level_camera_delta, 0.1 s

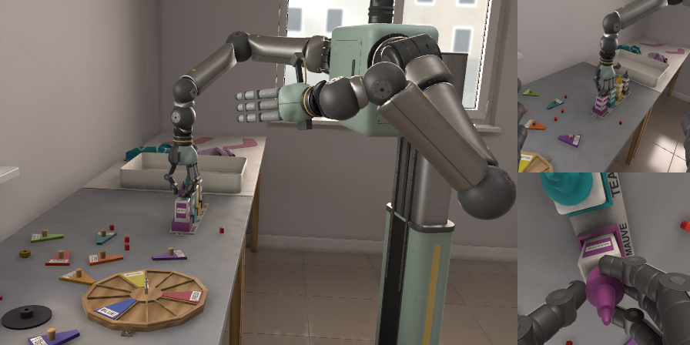R -223 451 1639, 0 100 0, 97 0 -23, 25, tips 0 -22 145, 23 5 145, 0 21 151, -23 5 144. L 34 123 1156, -50 16 85, 86 -4 51, 126, tips 0 76 145, 23 -74 147, 0 -74 147, -23 -74 147. Base. Camera 585, 1 23 97, 100 -4 0

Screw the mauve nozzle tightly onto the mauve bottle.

R500502499501539500485t500515494i500499500m500481495r500500500 L500500500500500500500 B500500500
